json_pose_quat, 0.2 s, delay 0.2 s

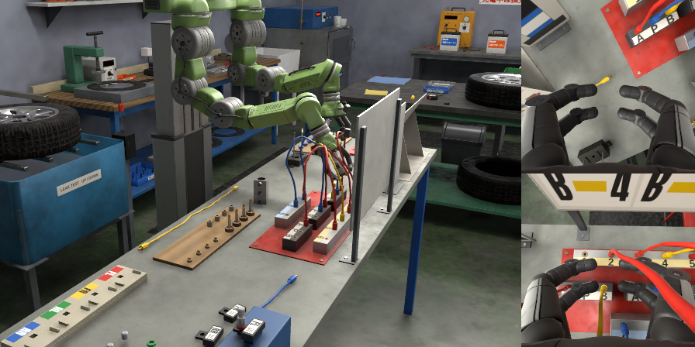R 657 -208 127, 54 3 -84, 5 -100 0, 27, tips 18 -21 130, 18 22 130, -18 21 131, -18 -22 131. L 539 17 166, 17 -10 -98, -52 -85 0, 27, tips 18 22 130, 18 -22 130, -18 -22 130, -18 22 130. Base. Camera 1167 -1797 720, -43 84 -34, 89 46 1
{"right": {"position": [0.657, -0.208, 0.127], "rotation": [0.006, -0.959, -0.027, -0.281], "gripper": 0.027, "thumb": [0.018, -0.021, 0.130], "index": [0.018, 0.022, 0.130], "middle": [-0.018, 0.021, 0.131], "ring": [-0.018, -0.022, 0.131]}, "left": {"position": [0.539, 0.017, 0.166], "rotation": [0.026, 0.958, -0.269, 0.093], "gripper": 0.027, "thumb": [0.018, 0.022, 0.130], "index": [0.018, -0.022, 0.130], "middle": [-0.018, -0.022, 0.130], "ring": [-0.018, 0.022, 0.130]}, "base": [0.000, 0.000, 0.000]}

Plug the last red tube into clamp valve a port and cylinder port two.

{"right": {"position": [0.657, -0.209, 0.139], "rotation": [0.004, -0.960, -0.023, -0.280], "gripper": 0.028, "thumb": [0.018, -0.022, 0.131], "middle": [-0.018, 0.021, 0.130]}, "left": {"thumb": [0.018, 0.022, 0.131], "middle": [-0.018, -0.022, 0.131]}}
